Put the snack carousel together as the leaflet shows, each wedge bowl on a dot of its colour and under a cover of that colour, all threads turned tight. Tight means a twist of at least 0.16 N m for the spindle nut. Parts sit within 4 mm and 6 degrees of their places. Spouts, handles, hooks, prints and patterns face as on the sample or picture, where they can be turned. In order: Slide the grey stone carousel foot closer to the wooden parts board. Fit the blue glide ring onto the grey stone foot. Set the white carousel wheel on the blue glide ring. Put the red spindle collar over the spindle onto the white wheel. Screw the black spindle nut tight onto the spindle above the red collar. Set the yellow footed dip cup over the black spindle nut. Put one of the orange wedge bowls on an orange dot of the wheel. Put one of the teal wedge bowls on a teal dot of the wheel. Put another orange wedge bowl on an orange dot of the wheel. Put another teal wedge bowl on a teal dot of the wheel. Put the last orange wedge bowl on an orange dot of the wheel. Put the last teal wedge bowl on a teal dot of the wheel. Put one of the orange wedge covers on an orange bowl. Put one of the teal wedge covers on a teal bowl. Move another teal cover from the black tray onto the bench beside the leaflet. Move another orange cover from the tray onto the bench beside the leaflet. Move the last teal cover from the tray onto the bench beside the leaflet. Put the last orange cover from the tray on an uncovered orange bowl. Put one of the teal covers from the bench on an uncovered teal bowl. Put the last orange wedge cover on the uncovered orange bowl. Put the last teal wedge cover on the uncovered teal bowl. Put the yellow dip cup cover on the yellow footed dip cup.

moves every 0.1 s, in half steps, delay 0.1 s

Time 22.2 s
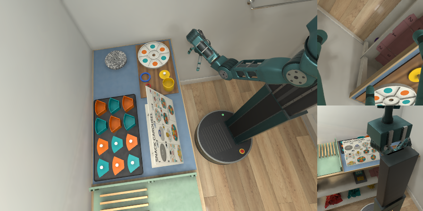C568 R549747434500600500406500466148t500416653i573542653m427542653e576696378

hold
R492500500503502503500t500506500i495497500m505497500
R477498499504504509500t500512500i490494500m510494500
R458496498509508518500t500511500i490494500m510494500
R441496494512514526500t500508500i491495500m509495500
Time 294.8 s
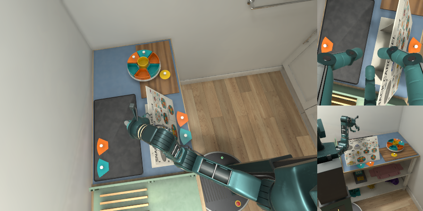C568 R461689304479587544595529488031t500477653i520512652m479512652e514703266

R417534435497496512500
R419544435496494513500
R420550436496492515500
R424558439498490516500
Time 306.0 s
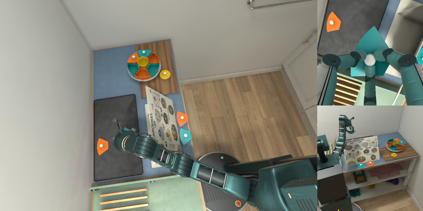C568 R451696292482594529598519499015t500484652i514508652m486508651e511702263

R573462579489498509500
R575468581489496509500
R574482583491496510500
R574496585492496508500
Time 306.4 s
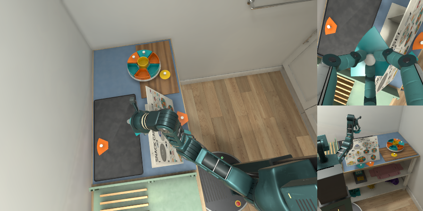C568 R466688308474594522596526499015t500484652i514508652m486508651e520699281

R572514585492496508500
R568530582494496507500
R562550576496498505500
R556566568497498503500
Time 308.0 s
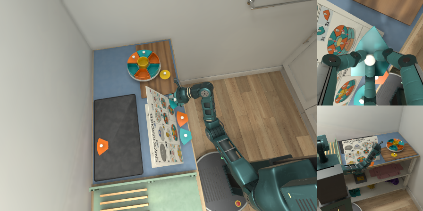C568 R508745359466592517594534506015t500484652i514508652m486508651e562744306

R528588535m509493495
R521574527504500501500m509493495
R514552516i491496496m509493495
R507532506m509493495
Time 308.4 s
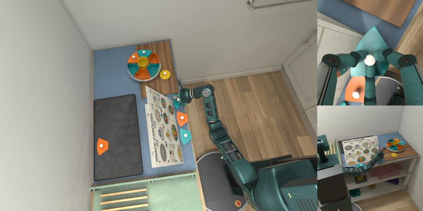C568 R513764366466592518594534507015t500484652i514508652m486508651e567752304

R501514502m509493495
Rm509493495
R500500500m509493495
Rm509493495
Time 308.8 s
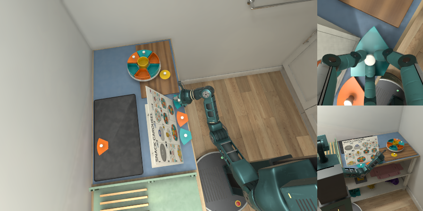C568 R514768367466592519594534508015t500484652i514508652m486508651e568754303

R501500498501500498500m509493495
R499504498504500493500m509493495
R499510498507502490500m509493495
R499516498507502491500m509493495
R501516498m509493495
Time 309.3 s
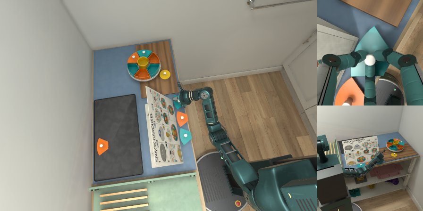C568 R514770367470593522595529508015t500484652i514508652m486508651e567755303

Rm509493495
Ri491496496m509493495
Ri491496496m509493495
Ri491496496m509493495
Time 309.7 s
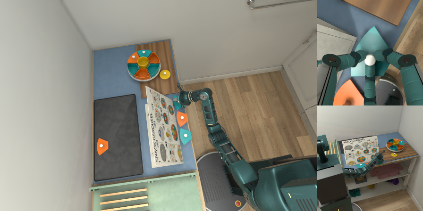C568 R514772367471593523596528508015t500484652i514508652m486508651e567756301

Rt500506497i493497497m507494496
R500500500t500502499i498499499m502498499
R500502500t500499500i501500500m499500500
Rt500499500i501501500m499501500
Rt500498500i502501500m498501500
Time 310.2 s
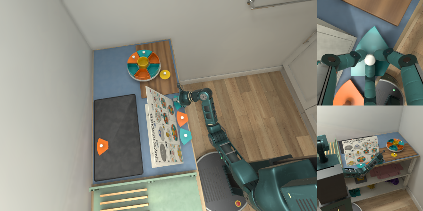C568 R514772367471593523596528508018t500482652i515509652m486508651e567756302

R501498498t500498500i502501500m497501500
R501494498t500497500i503501500m496502501
R504482495
R504466493504498501500t500498500i502501500
R500436485510498503500
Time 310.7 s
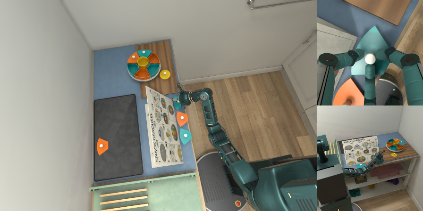C568 R515770367471593523596528508024t500479652i518510652m482510652e567756302

R491410479515496506500t500499500m499501500
R478396475519494507500
R467394476523492508500
R459394476524492509500
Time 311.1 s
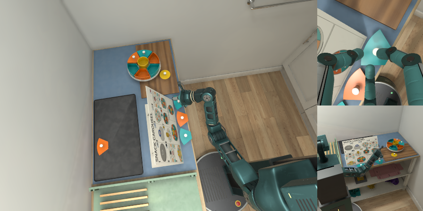C568 R513753363467589531594530514027t500478652i519511652m481511652e565753303

R456396473527492508500
R452400470526492505500
R450400469526492505500
R450402469524490503500
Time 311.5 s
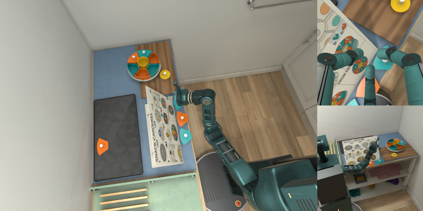C568 R504731358460580545592532525027t500478652i519511652m481511652e558746304

R449402467525490501500
R448404464523492498500
R447406460522492496500t500497500i503502500m497502500
R444410457521490491500t500495500i504502500m496502500
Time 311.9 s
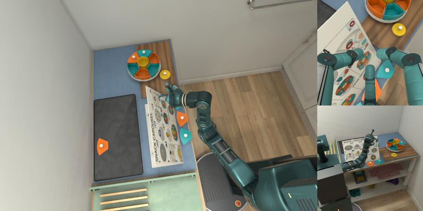C568 R493711352456571555589527536027t500478652i519511652m481511652e548735303

R440412454522490490500t500497500m498501500
R438416449520492487500t500494500i506503500m494503500
R435420444521492483500t500497500i503502500m497502500
R431430437523492477500t500493500i507504500m493504500
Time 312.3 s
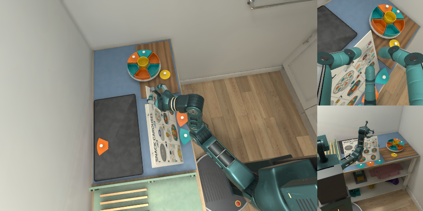C568 R481692342458565563588514545037t500473652i523513652m477513652e535719298

R428442430522492473500t500497500i503501500m497502500
R424462424523492471500t500493500i506504500m494504500
R420484423523494471500t500497500i502501500m498501500
R416508422523494471500t500493500i506504500m494504500
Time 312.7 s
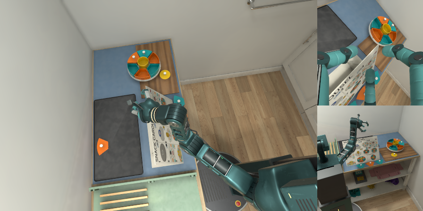C568 R466680329466562571586490550050t500467652i529517652m471517652e521704283

R416526422522494473500t500498500i503502500m497502500
R419542425519496476500t500493500i507504500m493504500
R422552430519496478500t500498500i502501500m498501500
R427562436518496482500t500493500i506503500m494503500
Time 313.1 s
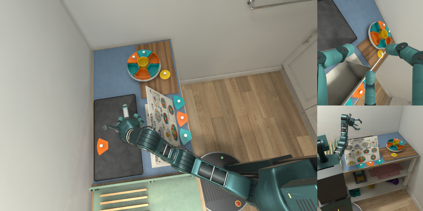C568 R449684313475556579580466550062t500461652i534520652m466520652e511701263

R428570440517496484500t500497500i502501500m498501500
R430576445516496488500t500493500i507504500m493504500
R433580452517496490500t500498500i502501500m498501500
R435586459516494494500t500494500i506504500m494504500
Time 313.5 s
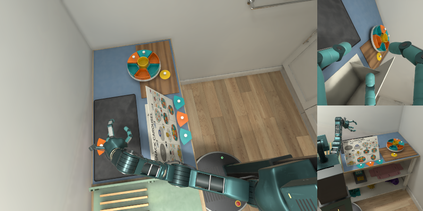C568 R434698300480549585573450546073t500454652i539522652m461522652e506705250

R439592464514494496500t500498500i502501500m498501500
R444596472513492499500t500493500i507504500m493504500
R446600478512492503500t500498500i502501500m498501500
R453606491508490508500t500493500i506503500m494504500
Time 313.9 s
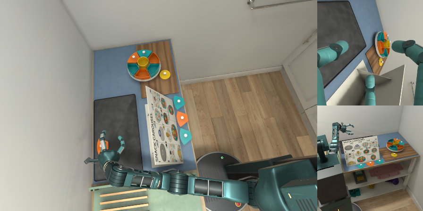C568 R421717293478540589570443543085t500449652i544525652m456525652e505711243

R458606501507488512500t500489500i509505500m491505500
R466610511504486516500t500485500i513508500m487508500
R470608518503486518500t500483500i515509500m485509500
R477598523502486515500t500483500i516509500m484509500
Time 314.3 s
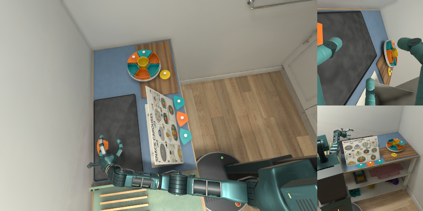C568 R411739292468533589571446546108t500437653i554531653m446531653e506724242

R484578520502488515500t500486500i514508500m486508500
R492556514501492511500
R495534509500496506500t500496500
R499514504t500499500
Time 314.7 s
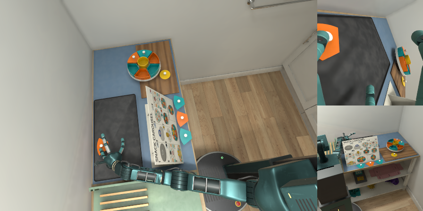C568 R408756296459529586572452550148t500418653i572542653m428542653e510735245

hold
R500500500
hold
hold
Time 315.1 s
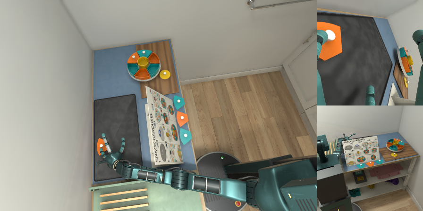C568 R407758296458528586572453551148t500417653i573542653m427542653e510736246

R500510500
R500518500500498500500
R499522502
R499518502
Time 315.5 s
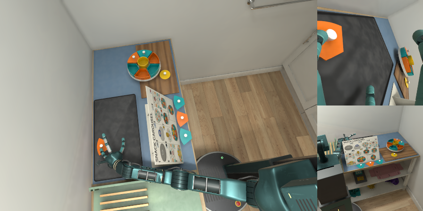C568 R407760297457528586572453551148t500417653i573542653m427542653e510736246

R500514500
R500512500
R498508499
hold
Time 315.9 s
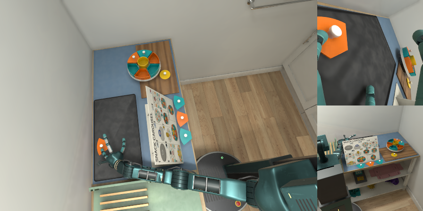C568 R407763297457528586572453552148t500417653i573542653m427542653e510737246

hold
R513502485494506492500
R528500466490510485500
R544496448484514477500t500498499
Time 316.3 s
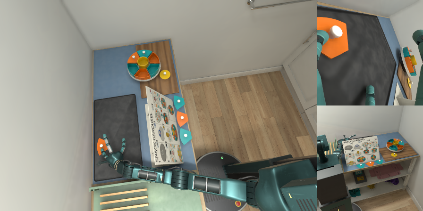C568 R408763296458530586572453551148t500418653i573542653m427542653e510736246

R552494440481518472500
R554492434480522469500
R554492434480522469500t500496499
R554492434480522469500
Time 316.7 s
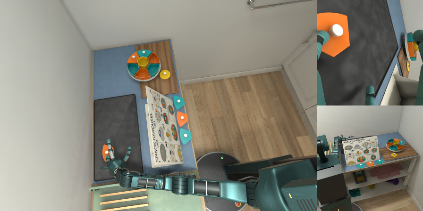C568 R418761284475547585570448549148t500418653i573542653m427542653e509737239

R551494436482522470500t500496499
R542496447487518473500
R529500463491512481500
R516502482495508488500t500497499
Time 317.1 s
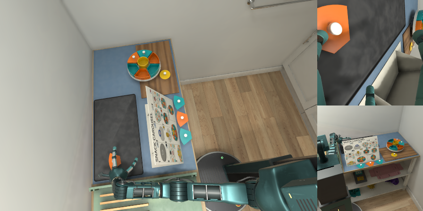C568 R428760272496560580566441547148t500417653i573542653m427542653e507728234

Rt500497499
R502506499t500497498
hold
R502504499t500501499i498499500m502499500
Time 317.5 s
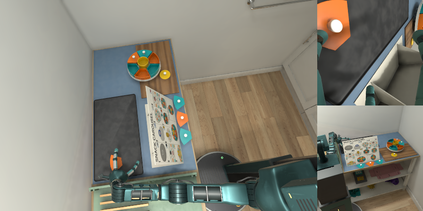C568 R430759270502562579566440546148t500417653i573542653m427542653e506724233

R502494499t500507500i493496500m507496500
R502484501t500513501i491495500m509495500
R498474501497500503500t500512500i491495499m509495499
R496476501493504509500t500508500i491495499m509495499
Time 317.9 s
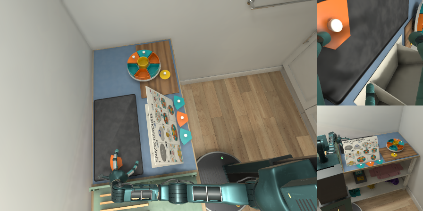C568 R430758269502562579565439546135t500424652i566538653m434538653e506723233

R494484498493506510500t500505500i491495500m509495500
R494492498490506512500t500504500i490494500m510494500
R492500498490506514500t500505500i490494500m510494500
R494504498490508514500t500507500i490494500m510494500
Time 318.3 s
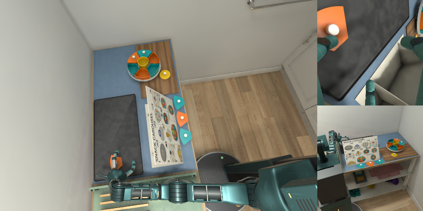C568 R429755269500566575570447547111t500434653i554531653m446531653e506723234

R494504498490508512500t500508500i490494500m510494500
R492504500490506512500t500508500i490494500m510494500
R492504500490506512500t500508500i490494500m510494500
R494504500490508512500t500509500i490494500m510494500
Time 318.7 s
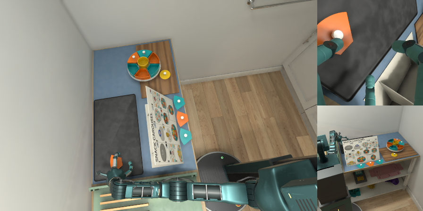C568 R428756269498571570577457546086t500443652i542524653m458524653e506725235

R494504498490508512500t500509500i489494500m511494500
R492504498490508514500t500512500i489494500m511494500
R492504498488508511500t500512500i489494500m511494500
R492504498488508511500t500512500i495497500m505497500
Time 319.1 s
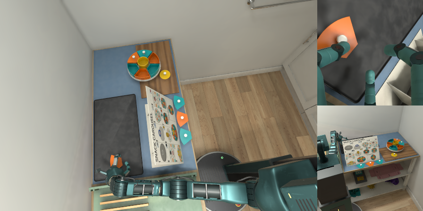C568 R426757268495576565583467545058t500455653i529517653m471517653e507728236

R494504498488508511500t500512500i495497500m505497500
R494504498490508512500t500512500
R494504500490508512500t500502499i495497498m505497498
R492504498488510511500t500504498i491495496m509495496
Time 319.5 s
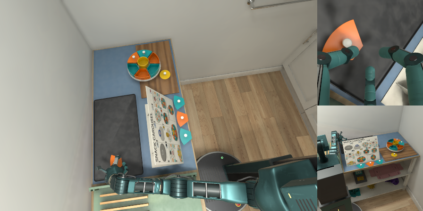C568 R425758268492580559588478542037t500471653i522513653m478513653e507729238

R492504498489510509500t500501500i499500500m501500500
R492504498489508509500t500504500i498499500m502499500
R494504498489508509500t500506499i496498499m504498499
R494504498488510511500t500500501i503502501m497502501
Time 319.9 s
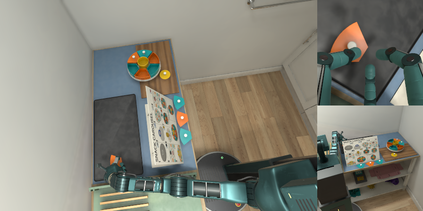C568 R423759267490584553592488537028t500474652i518510651m482510651e507730239

R492504500488510511500t500500501
R492504500489508509500
R494504500489508509500
R494504498489510509500
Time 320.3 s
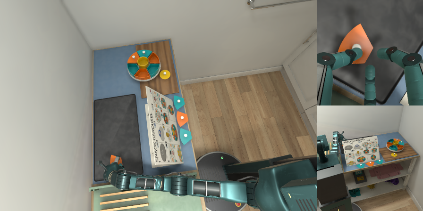C568 R421760267487587547595497531030t500476652i520511652m480512652e508731240

R492504498487510509500
R492504498488510507500
R494504498488510507500
R494504498489510509500
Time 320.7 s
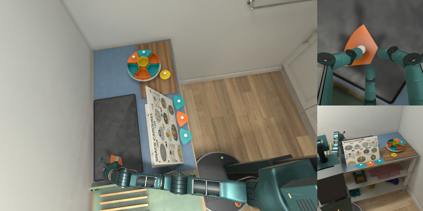C568 R420761266485590540597506524031t500476652i521512652m479512652e508731241

R492504498489510509500
R492504500488510507500
R494504500488510507500
R494504500487510509500
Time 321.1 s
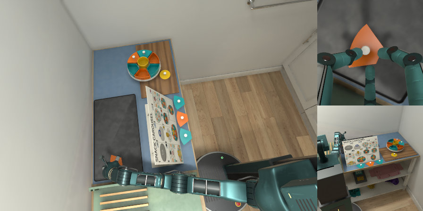C568 R418762266482593534598513516031t500476652i521512652m479512652e508732242

R494506498488510507500
R494504498488510505500
R494508498493508504500
R496512499495504503500
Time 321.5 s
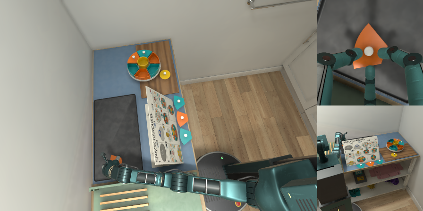C568 R417763265480594527598519507031t500476652i521512652m479512652e508732244

hold
hold
hold
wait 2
R499508502
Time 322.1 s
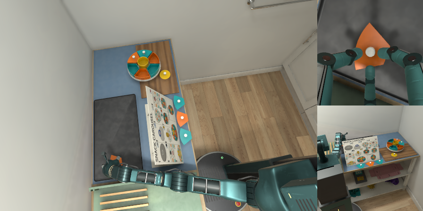C568 R416764265479595525598520505031t500476652i521512652m479512652e508732244

R499518504
R496524507499502502500
R496524507t500503500i498499500m502499500
R496522507t500505500i496498500m504498500
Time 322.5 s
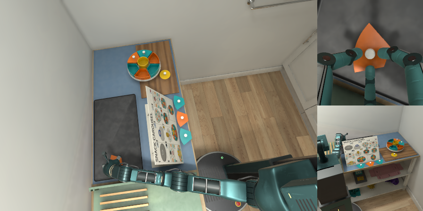C568 R416767266479594525598521505031t500476652i521512652m479512652e509733244

R496516505t500505500
Rt500505500i496498500m504498500
R500502500t500505500i496498500m504498500
Rt500505500i496498500
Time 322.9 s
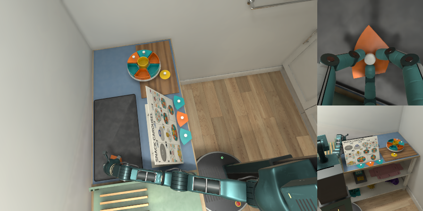C568 R415770267479594525598521504021t500482652i517510652m484509652e509734245

Rt500501500i496498500m504498500
Rt500502499i497498499m502499499
Rt500506497i493496496m506496496
Rt500509495i489494493m510494494
hold
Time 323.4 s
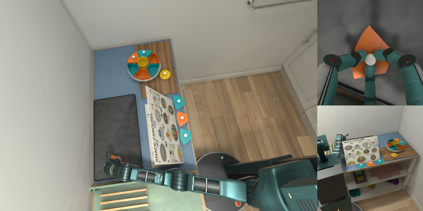C568 R415771267478594525598521504015t500485652i514508652m486508652e509734245

hold
R500494500i490494495
R500488500e500486500
R500480500e500478500
R500472500e500470500
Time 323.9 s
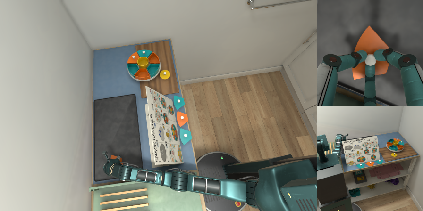C568 R415770267479594525598521504015t500485652i514508652m486508652e509733245

R500466500e500466500
R500456500e500458500
R500452500e500454500
R500446500e498450499
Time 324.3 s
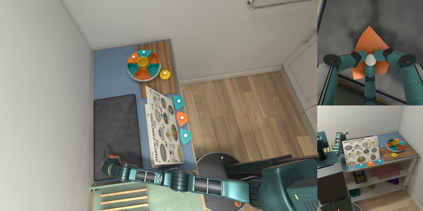C568 R415763267478594525598521504015t500485652i514508652m486508652e509726245

R500446500e498452499
R500454500e500458500
R502460501e500460500
R502456501e500456500
